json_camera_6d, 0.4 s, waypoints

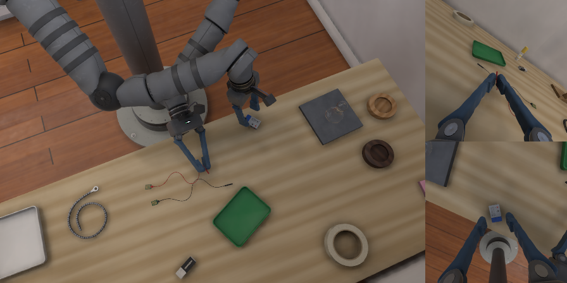R 114 -86 935, 22 44 87, -56 79 -26, 48. L -27 76 894, 40 92 0, -80 34 -50, 2. Camera 914, -2 -32 -95
{"right": {"position": [0.114, -0.086, 0.935], "rotation": [0.803, 0.427, -0.416, -0.555, 0.790, -0.260], "gripper": 0.048}, "left": {"position": [-0.027, 0.076, 0.894], "rotation": [0.453, -0.199, -0.869, -0.798, 0.343, -0.495], "gripper": 0.002}}

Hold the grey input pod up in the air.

{"right": {"position": [0.114, -0.081, 0.952], "rotation": [0.817, 0.407, -0.409, -0.533, 0.803, -0.265], "gripper": 0.048}, "left": {"position": [-0.027, 0.076, 0.894], "rotation": [0.453, -0.199, -0.869, -0.798, 0.343, -0.495], "gripper": 0.000}}
